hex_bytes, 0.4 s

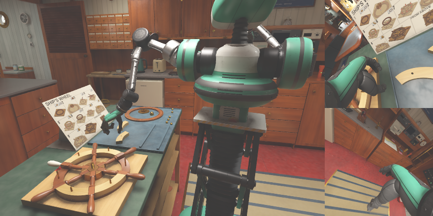R 549 86 1368, 0 100 0, 43 0 91, 96, tips 15 -12 123, 21 106 124, 4 106 125, -13 107 122, -28 104 102. L -265 453 911, 0 100 -1, 100 0 3, 43, tips 15 -18 124, 24 -75 125, 7 -76 126, -10 -40 66, -21 -39 60. Base. Camera 558, -1 34 94, 100 2 0

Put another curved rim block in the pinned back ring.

800800800800800800000800800800800800800800800800800800800800800800BBE8A48ED7FE81AA9D8D1800800800800800800800800800800800800800800800800800800
